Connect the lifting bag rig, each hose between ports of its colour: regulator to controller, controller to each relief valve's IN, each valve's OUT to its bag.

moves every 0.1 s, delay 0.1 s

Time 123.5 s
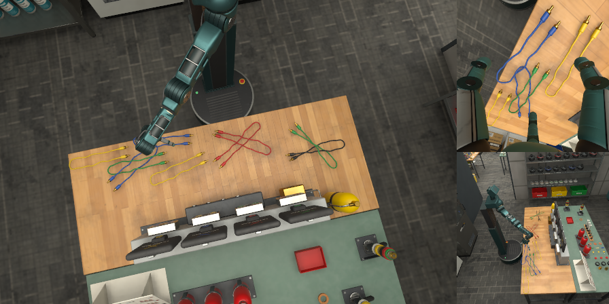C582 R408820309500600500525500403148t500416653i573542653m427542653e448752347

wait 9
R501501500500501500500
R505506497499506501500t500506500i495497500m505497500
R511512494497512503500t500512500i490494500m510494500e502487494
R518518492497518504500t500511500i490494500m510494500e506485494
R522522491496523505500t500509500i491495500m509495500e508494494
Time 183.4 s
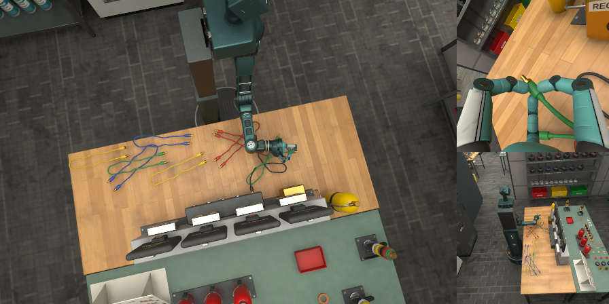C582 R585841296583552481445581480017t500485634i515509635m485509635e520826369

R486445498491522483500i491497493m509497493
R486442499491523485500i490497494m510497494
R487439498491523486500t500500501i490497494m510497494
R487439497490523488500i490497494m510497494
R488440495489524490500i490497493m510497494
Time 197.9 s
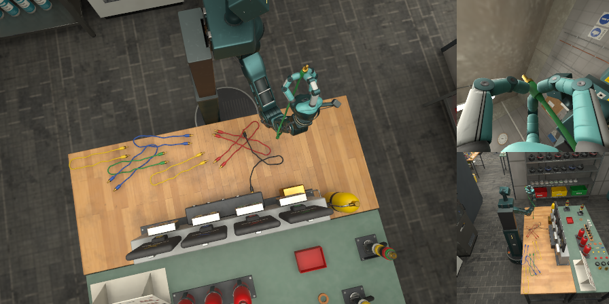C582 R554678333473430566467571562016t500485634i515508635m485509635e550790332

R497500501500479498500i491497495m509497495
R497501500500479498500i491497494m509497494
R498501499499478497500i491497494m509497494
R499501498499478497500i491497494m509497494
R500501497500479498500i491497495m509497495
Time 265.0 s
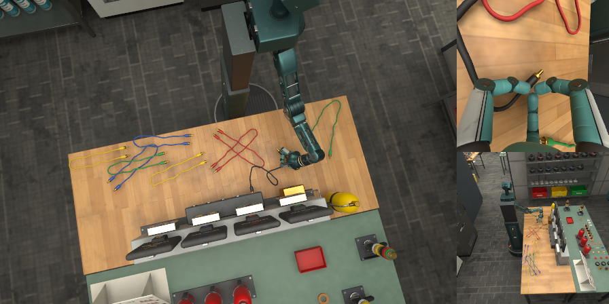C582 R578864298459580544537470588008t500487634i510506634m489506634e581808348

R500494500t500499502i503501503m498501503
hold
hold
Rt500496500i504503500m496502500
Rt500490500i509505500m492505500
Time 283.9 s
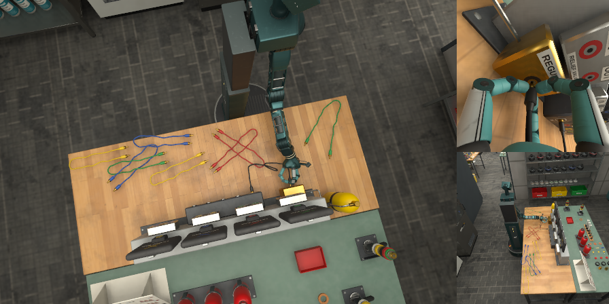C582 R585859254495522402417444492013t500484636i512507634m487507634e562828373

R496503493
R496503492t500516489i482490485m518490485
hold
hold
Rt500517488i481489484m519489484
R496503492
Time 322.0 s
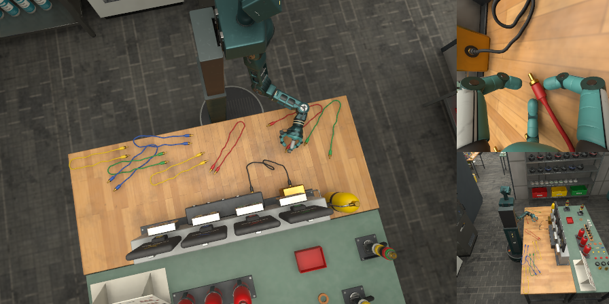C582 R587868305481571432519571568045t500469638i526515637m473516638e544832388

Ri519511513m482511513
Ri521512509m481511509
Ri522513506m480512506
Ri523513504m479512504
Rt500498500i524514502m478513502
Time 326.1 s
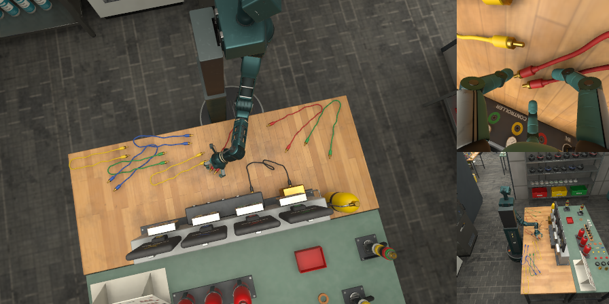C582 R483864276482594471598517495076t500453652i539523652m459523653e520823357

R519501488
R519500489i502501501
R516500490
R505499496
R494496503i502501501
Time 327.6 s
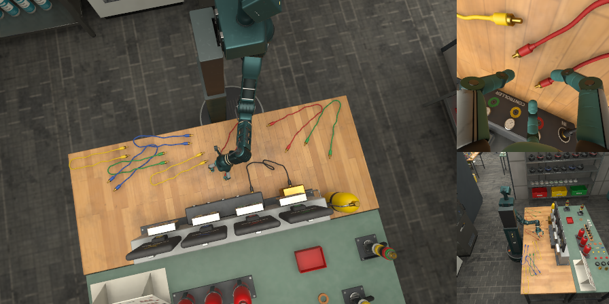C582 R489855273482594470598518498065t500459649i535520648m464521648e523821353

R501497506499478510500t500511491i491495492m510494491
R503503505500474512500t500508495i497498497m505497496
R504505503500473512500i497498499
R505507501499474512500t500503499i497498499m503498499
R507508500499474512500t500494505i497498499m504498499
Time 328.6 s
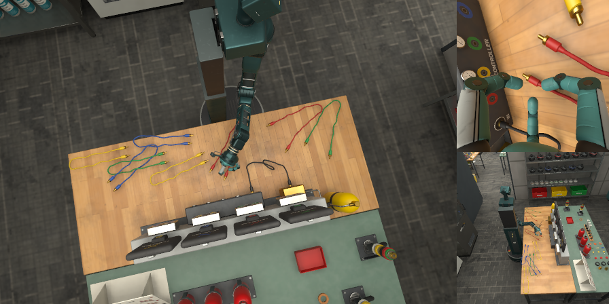C582 R495858274479584449546554570034t500474637i522512636m479512636e524832378

R507506499497486509500
R504503499
R501501499500498501500
hold
R500500500
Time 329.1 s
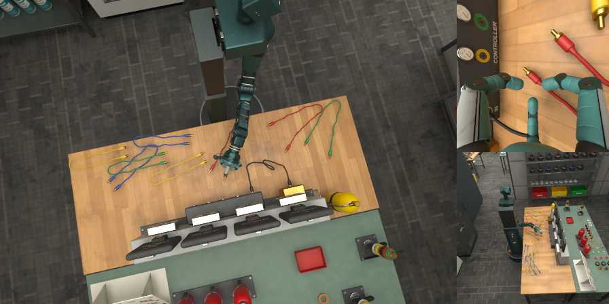C582 R498860273479580444528560575034t500474637i522513636m478513636e524833384

R500501499
R498509493
R496517487
R495519485499499500500
R496517487
R497511491
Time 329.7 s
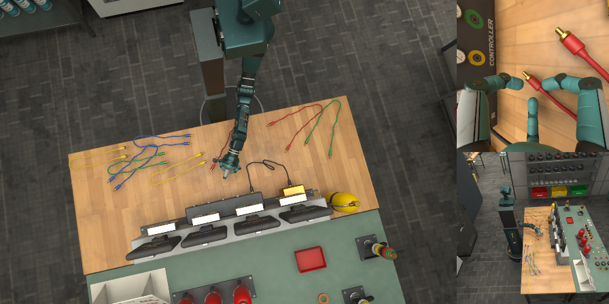C582 R497866268480580443527560575034t500474637i522513636m478513636e524832380

R499507495
hold
hold
R499502499t500502500i498499501m502499500
R499503499t500508500i493496501m507496500
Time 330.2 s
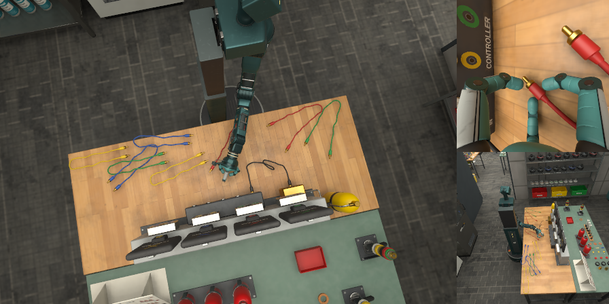C582 R496869266480580443527561575034t500474637i522513636m478513636e523831377

Rt500506500i495497500m505497500
R500504500t500502498i497498498m503498498
Rt500503497i495497496m506497496
R500504500t500505497i493496496m507496496
hold
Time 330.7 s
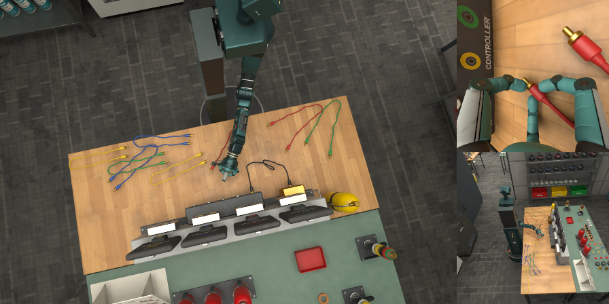C582 R495870265480580443527561575022t500480635i517510635m484509635e523831376

R500503500
R500500500
R500495500
R500489500
R500485500
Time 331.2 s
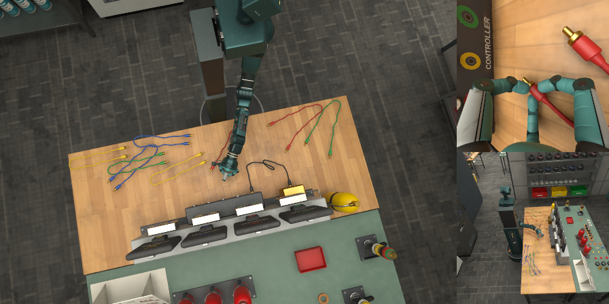C582 R495869265480580443527560575017t500485633i516509635m485509635e523831376

R500486501
R500488500
R500487500
R501486500
R500491500
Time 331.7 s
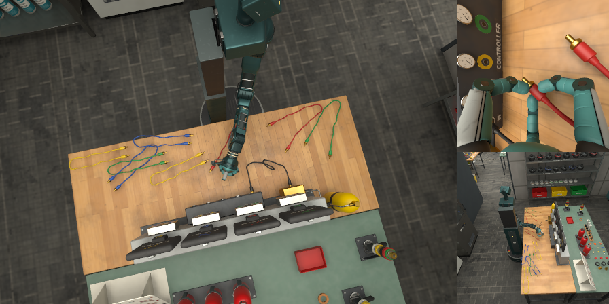C582 R495862265480580443527561575017t500485633i516509635m485509635e523831376

hold
hold
R500500500
R502498501i493496496m507496496
R508489506498499501500i493496495m507496495
R516479513496498502500t500501500m508496495
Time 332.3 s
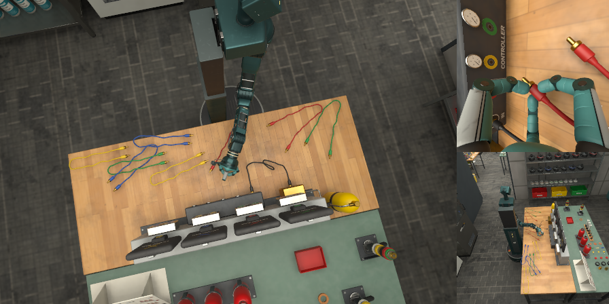C582 R496859265480580443527561575017t500485633i516509635m485509635e523831376

R526467520493496502500
R533460525492494502500
R538459526492493502500
R543462524493492502500
R549470518495489502500
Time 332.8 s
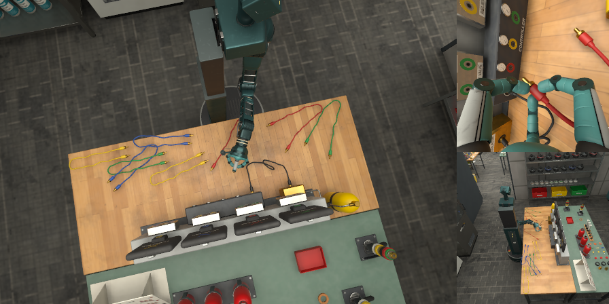C582 R510841276482571432519570569017t500485633i516509635m485509635e526834390

R555479511497487502500
R560486505498486502500
R562490503498486502500
R562492501498486501500
R561493498498488500500
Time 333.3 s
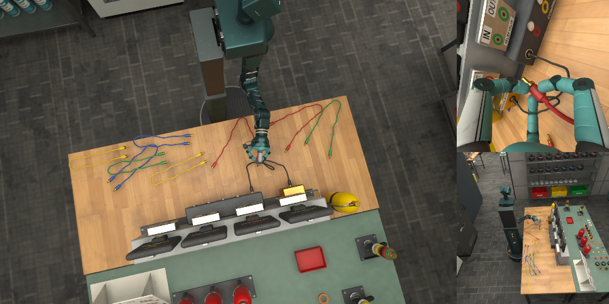C582 R541830282496566425500575566017t500485633i516509635m485509635e528834394

R558494489497491497500i492496495
R554497478496493493500
R547503465496495488500
R538509455497497484500
R532514451499497482500
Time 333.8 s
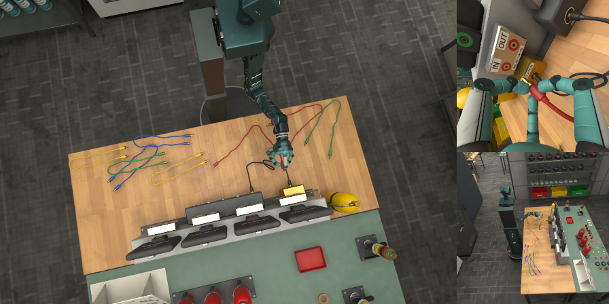C582 R572828273513560421497580560017t500485633i516509635m485509635e535832383

R527516453500495482500
R519514463501495486500
R511510474501496490500
R504505487501498494500
hold
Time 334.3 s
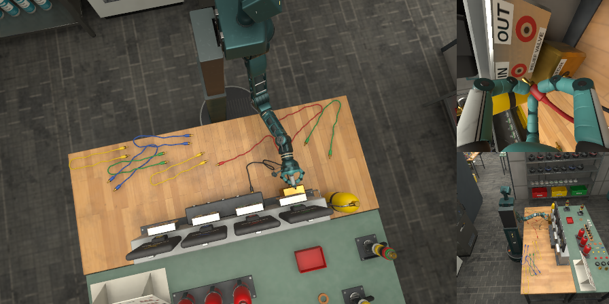C582 R586835251535554423514578561017t500486633i516509635m485509635e541827366

R499500500
hold
hold
hold
hold
R501499496499501500500
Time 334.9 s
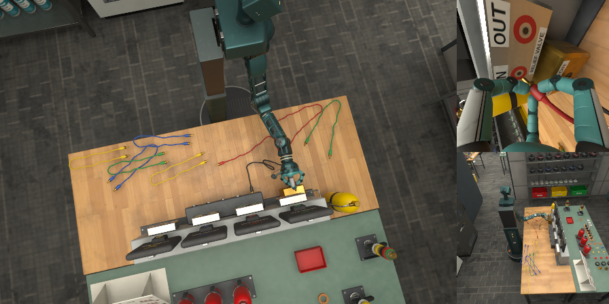C582 R586835250536554424515577562017t500486633i516509635m485509635e541826365

R502499491498502500500
R502500492
R501500495
R501499495
R501499495
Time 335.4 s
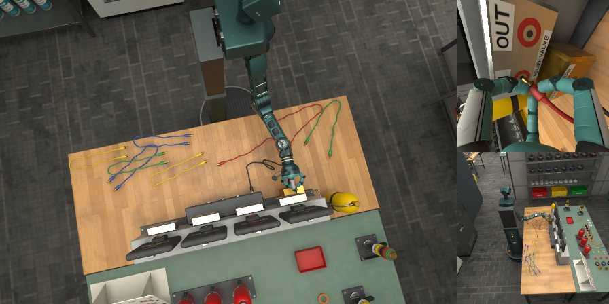C582 R587835247535552422516578560017t500486633i516509635m485509635e542825363

R499498497499500500500
R498496499498501499500m508496494
R497494499495502499500m508496495
R498493498493503498500i493496495
R499496498491503498500
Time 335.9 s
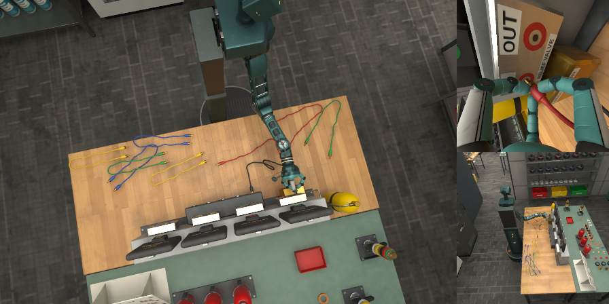C582 R586834246534549420518580557016t500486633i515509635m485509635e543825362

R500498498490503498500
R501499499493502499500
hold
Rt500500499
hold
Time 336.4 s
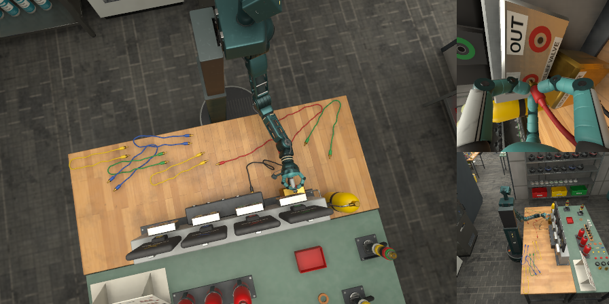C582 R586833245532538413522586546016t500486633i515509635m485509635e543825363

hold
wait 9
R500498499t500506496i485491488m516491487
Rt500514489i475486476m525486475
Rt500517486i471483468m529483467
R500498497t500512492
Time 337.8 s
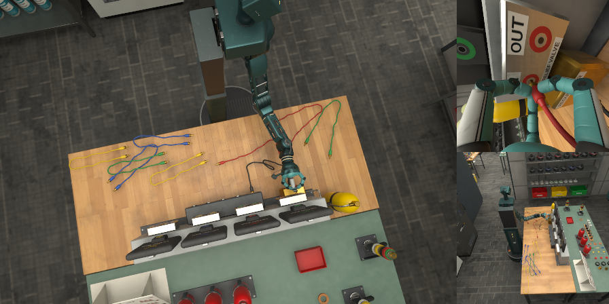C582 R586832245532538413522586546012t500492628i515509635m485509635e543825363

R500497496t500511493i471483469m529483468
R500497495t500509495i472484470m529484469
R500497495t500505499i472484470m528484470
R500497495t500499505i474485473m526485473
R499496496t500496508i475486475m524487476
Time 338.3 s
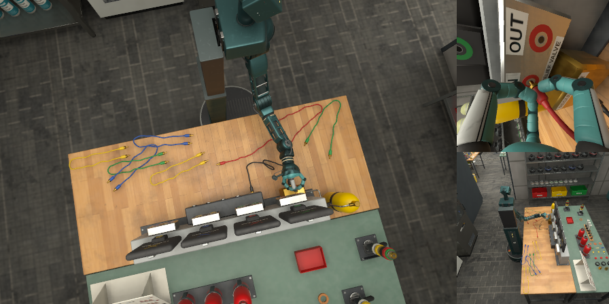C582 R587833244533539414521586547009t500498622i516509636m485509636e544824362

Rt500495509i476487477m523488478
Rt500498505i477488478m522488479
Rt500501501i477488478m522488479
Rt500502498i478489479m521489480
Ri479489481m520490482
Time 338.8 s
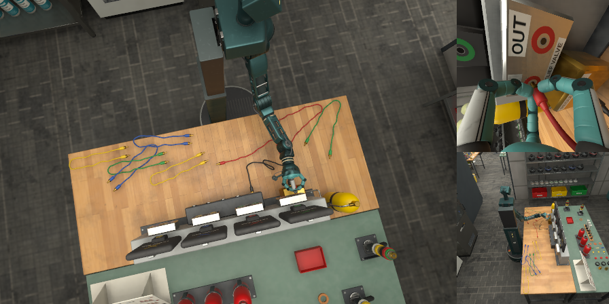C582 R586832244532538413522586546012t500491631i516509636m485509636e544824361

Ri480489482m520490482
Rt500504497i478489480m521489481
Rt500505496i478488479m522489479
Ri477488478m522488479
R499499499t500510492i472485470m527485471
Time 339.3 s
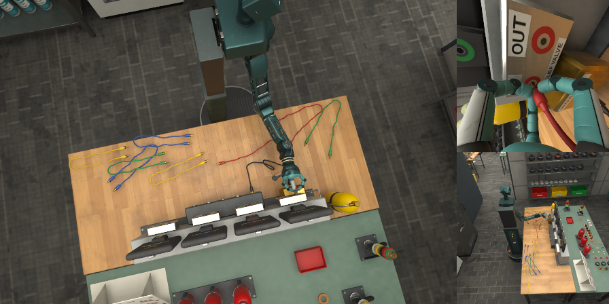C582 R587832244532538413522586546012t500491630i515509635m485509635e544824361

R500500500t500512490i471484467m529484467
R500501500i470484466m530484466
Ri470484466m530484466
R499498499t500510493m530484466
R499497498m530484466
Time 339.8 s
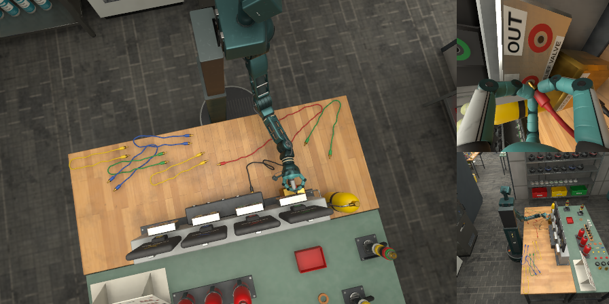C582 R587834244532539414522586546011t500494628i516509635m485509636e544824362

R499496498t500509494i470484465m530484465
R499496497
R499496496
Rt500508496i470484465m530484465
Ri470484465m530484465
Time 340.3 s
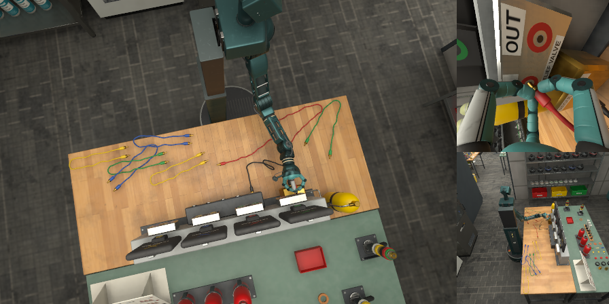C582 R587834243532539414521586547011t500495627i516509635m485509635e544824361

Rt500507497i470484465m530484465
Ri470484464m530484465
Rt500506498i469484464m531484465
Ri469484464m531484464
Ri469484464m531484464
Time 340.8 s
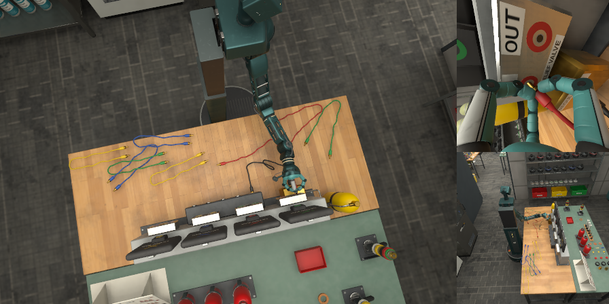C582 R587834243532539414521586547010t500495627i516509635m485509636e544824361

Ri469484464m531484465
Ri469484463m531485464
Rt500506499i469484463m531485464
Rt500505499i469484463m531485464
R498493497i469484463m531485464
R497491498i469484463m531485464
R497490498i469484463m531485464
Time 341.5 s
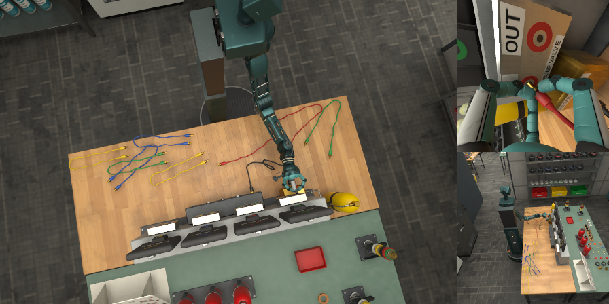C582 R587834243532539414521586547010t500495627i516509635m485509636e544824361

R497489497i469484463m531485464
R497489497i469484463m531485464
R498491496t500508495i469484463m531485464
R500495496t500510491i469484463m531485464
Rt500510491i469484463m531485464
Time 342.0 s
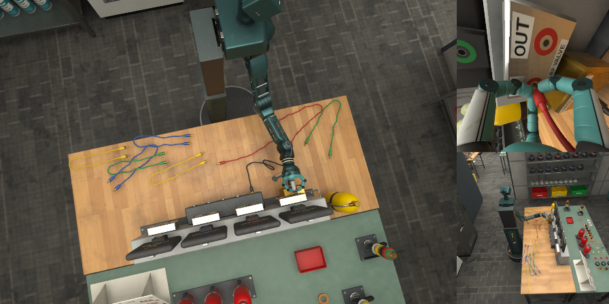C582 R587832243532539414522586546012t500492631i516509635m485509636e544824361

Ri469484463m531485464
Rt500509493i469484463m531485464
Ri469484463m531485464
Ri469484462m531485464
Ri468484462m531485464
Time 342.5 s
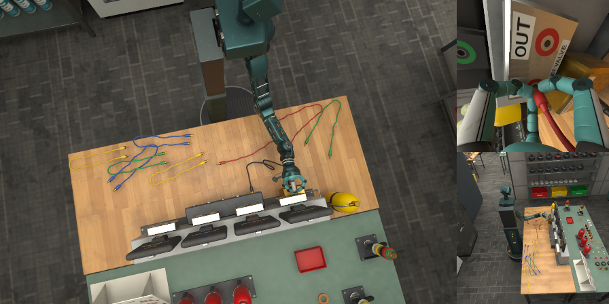C582 R587832242532539413522586546012t500493630i516509636m485509636e544823360

Ri468484462m531485464
R499496501t500507495i471485469m528486471
R499497501t500503498i485493489m515493490
R499498500t500499500i499500500m501500500
Rt500498500i501500500m499500500
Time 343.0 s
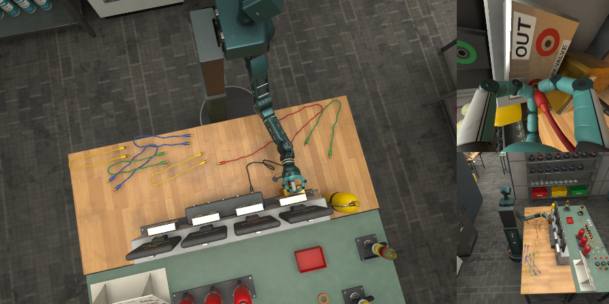C582 R587831242532538413522586546012t500494630i516510636m485509636e544823360

R499499501t500497501m498501500
R499506508499500500500t500497500i501501499m497502500
R498507516497501499500t500493501i504502499m495503500
R497506520496502499500t500489504i506503500m495503500
R496505520495501499500t500489505i504502500m497502500
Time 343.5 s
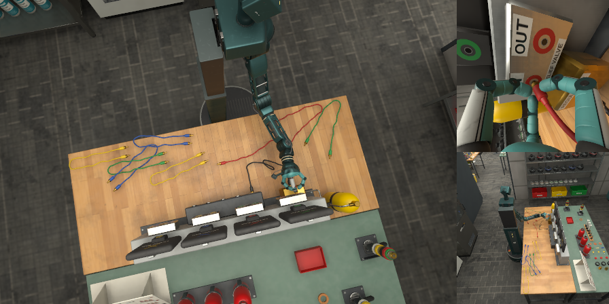C582 R586831246531534411524588542020t500488630i519511636m482511636e543825363

R497503514496501499500t500491505i501500501
Rm500500501
R500500500500500500500
hold
R500500500t500502500i498499500m501499500
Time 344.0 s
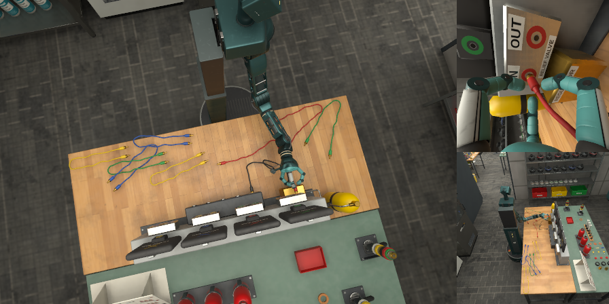C582 R585832250531530410525589538030t500477636i521512637m480512637e542827368

Rt500505500i495497500m505497500
hold
Rt500504500i495497500m505497500
Rt500503501i495497500m505497500
Rt500503501i495497500m505497500
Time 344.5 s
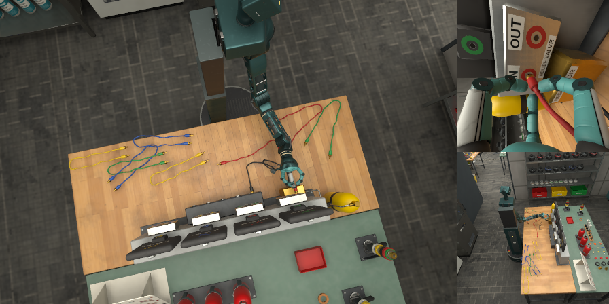C582 R585832251531530410525589538019t500482636i516509637m485509637e542827368

Rt500504500i495497500m505497500
Rt500504500i495497500m505497500
Rt500505500i495497500m505497500
Rt500505499i495497499m505497499
Rt500505500i494497499m506497499
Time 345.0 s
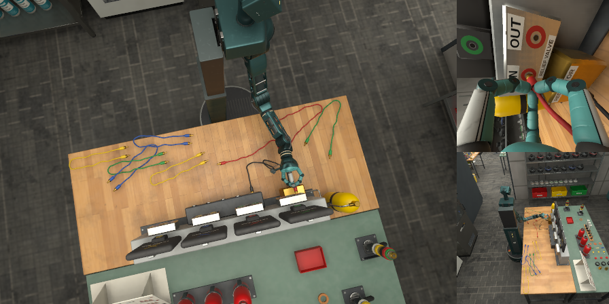C582 R585832251531530410525589538006t500488637i510506638m490506638e542827368

Rt500505500i498499499m502499499
Rt500505500i499499498m501499498
R501500496t500505500
R501500493t500505500
R501500492t500502498i495497496m505497496
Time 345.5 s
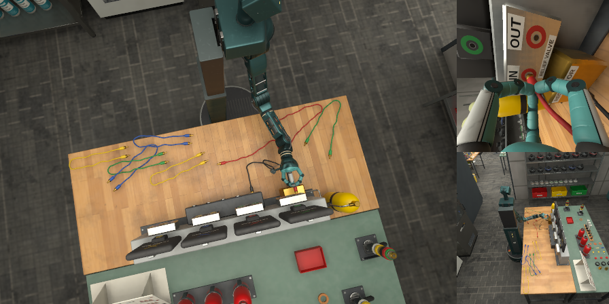C582 R585832250531530410525589538002t500496636i510506637m490506637e542827368

R502502489t500511490i481489484m519489484
R504503487t500519480i471483468m529484468
R504503486t500522477i469482462m531482462
R504504488i470483464m530483464
Ri470483465
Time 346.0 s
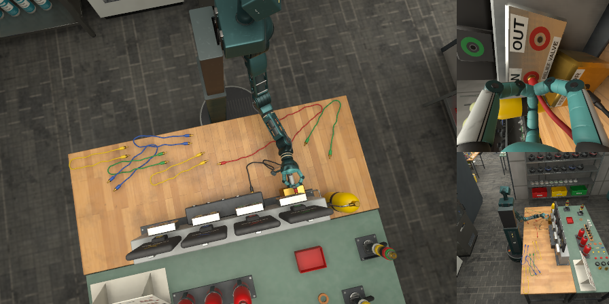C582 R585832248531529409525589537000t500498634i508504634m492505634e543826365

R503504490
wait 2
R501502495500500500500
R500500499
R500499500
R499499501500500500500
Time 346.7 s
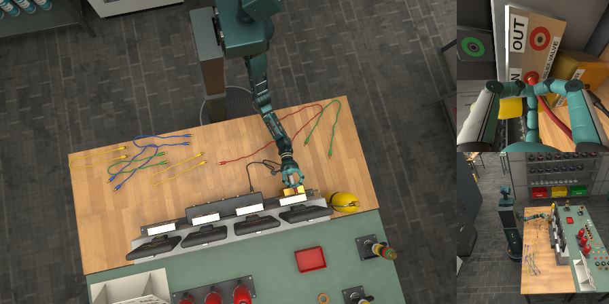C582 R585832248531529409525589537000t500498634i508504634m492505635e543826366

hold
R500500500
Rm530483463
hold
hold
Rt500518480i473485469m527484468
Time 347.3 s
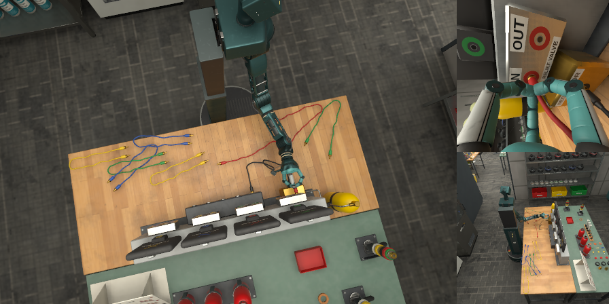C582 R585832248531529409525589537000t500498634i508504634m492505635e543826366

Rt500503493i487493487m514492486
Rt500485501i507504500m494504499
Rt500476504i515508502m486508502
R499499500t500478505i517510503m484509502
Rt500488501
Rt500497499i505503501m495503501
Ri500500501m500500501
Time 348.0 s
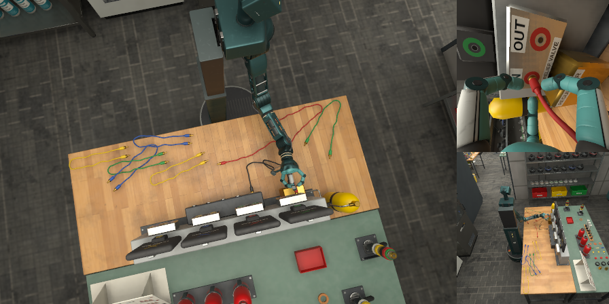C582 R585831248531529409525589537035t500474638i522513636m478513636e543826366

Ri499499500m501499500
hold
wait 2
R499499504
R496497509
R491490519
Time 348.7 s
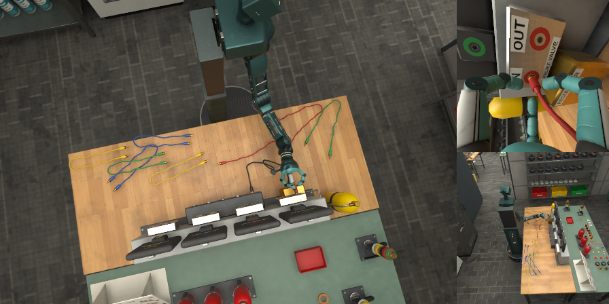C582 R585831249531529409525589537035t500474636i523513637m478513636e542827367

R485480530500501499500
R483478533500502493500
R484482528499505483500
R486489520499507476500
R488493513498507474500
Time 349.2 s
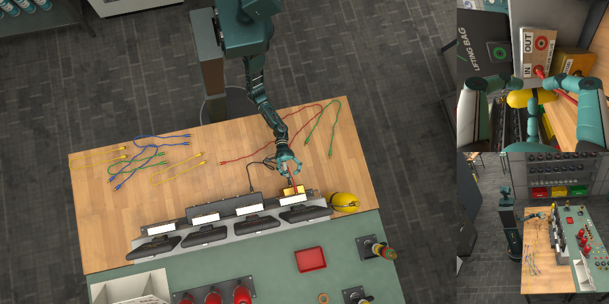C582 R577822264530523408542584535035t500474636i523513637m478513636e536832380

R489495509496507473500
R489495509495507473500
R490496509495507473500
R490497509494507473500
R491497508493506473500
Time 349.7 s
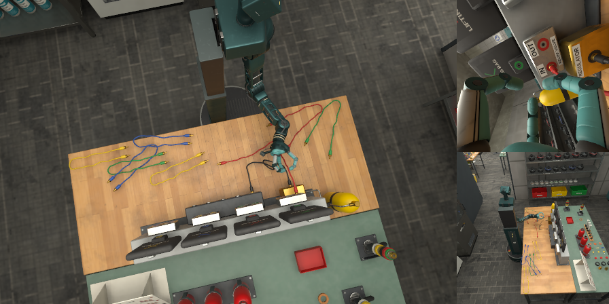C582 R571819269525502403582553522035t500474636i523513637m478513636e535833384

R492498508493506474500
R493500507493506474500
R493501507492506473500
R493502507492506473500
R494503507492506474500
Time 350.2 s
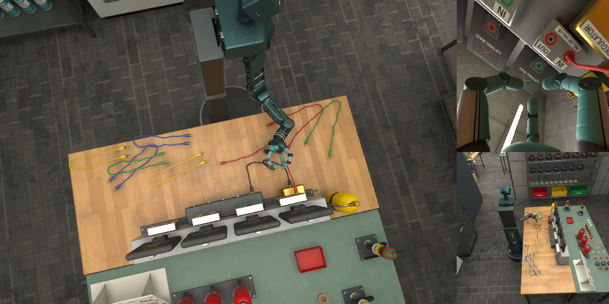C582 R566818273509479403599507507035t500474636i523513637m478513636e538832383

R495504506492506474500
R496504506491506474500
R496505506491507474500
R496506507492507474500
R496506507492508474500
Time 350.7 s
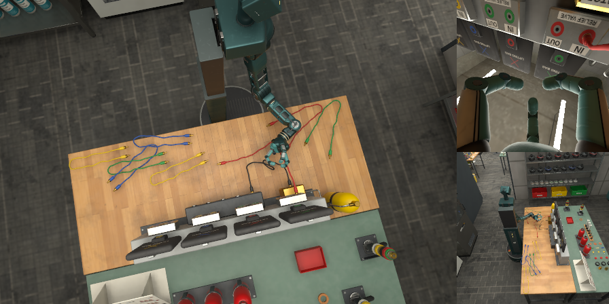C582 R562820277483465408591459498035t500474636i523513637m478513636e543830379

R497506507491508474500
R497507507491508474500
R497507508492509475500
R498506508492509475500
R498507508491509475500
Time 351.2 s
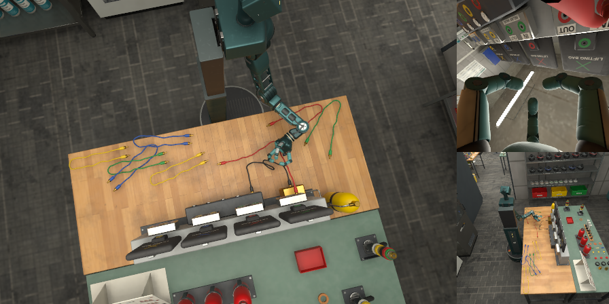C582 R559824282452467419561421496035t500474636i523513637m478513636e550827374

R498508508491510475500
R498507508492510475500
R499507507491510475500
R499508507491510475500
R498509506491510475500
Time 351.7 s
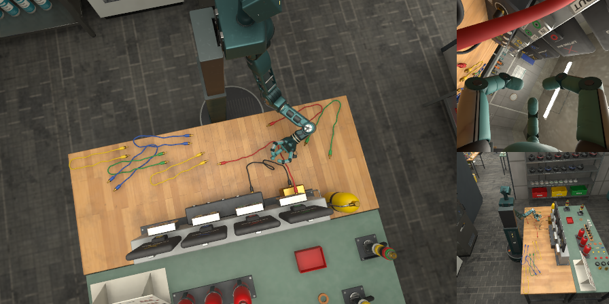C582 R558829286426484435518402504035t500474636i523513637m478513636e556824370

R498509506491511475500
R498510505491511475500
R498511505491511476500
R498511505491511476500
R498511504491512476500
